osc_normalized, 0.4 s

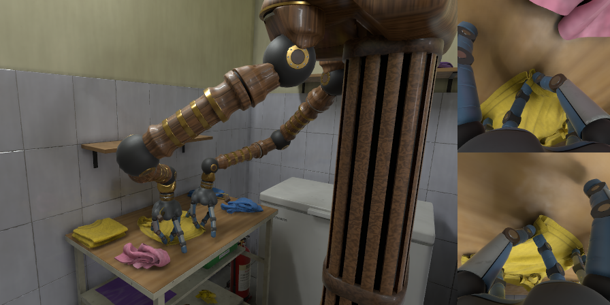R 591 -9 33, 6 17 -98, 31 93 18, 0, tips 0 -9 181, 116 0 177, 0 10 180, -124 0 174. L 625 163 21, 0 0 -100, 18 98 0, 2, tips 0 10 181, 123 0 173, 0 -12 180, -123 0 172. Base. Camera -196 890 592, 57 -81 -17, -82 -58 3

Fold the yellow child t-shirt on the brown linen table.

[0.000, 0.000, 0.000, 0.000, 0.000, 0.000, 1.00, 0.000, 0.000, 0.000, 0.000, 0.000, 0.000, 0.000, 0.000, 0.000, 0.000, 0.000, 0.000, -0.001, 0.003, 0.062, 0.000, 0.000, 0.000, 1.00, 0.000, 0.000, 0.000, -0.032, 0.000, 0.019, 0.000, 0.000, 0.000, 0.034, 0.000, 0.023, 0.000, 0.000, 0.000]
